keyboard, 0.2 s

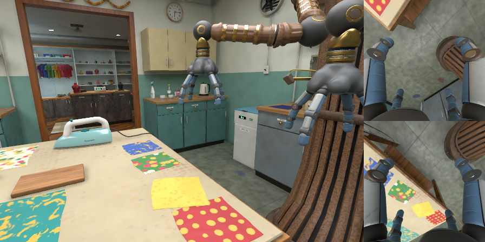R 91 103 870, 0 100 0, 47 0 -88, 195, tips 0 -110 179, 109 0 179, 0 109 179, -109 0 179. L 392 156 502, 0 100 0, -47 0 88, 195, tips 0 110 179, 110 0 179, 0 -110 179, -110 0 179. Camera 1211, 0 23 97, 100 2 0

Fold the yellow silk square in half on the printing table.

L> w1 thumb 0 -1 0 index -1 0 0 middle 0 1 0 ring 1 0 0
